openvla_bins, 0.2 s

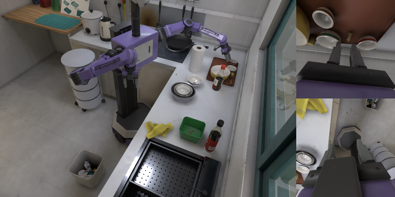R -108 -86 1254, -1 71 70, -100 0 -2, 60. L 748 -363 1843, 43 83 35, 58 -55 60, 27. Base. Camera 1899, 2 -71 -70

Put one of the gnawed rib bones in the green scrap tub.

128 128 128 128 128 128 162 130 130 137 129 129 125 73 128 128 128
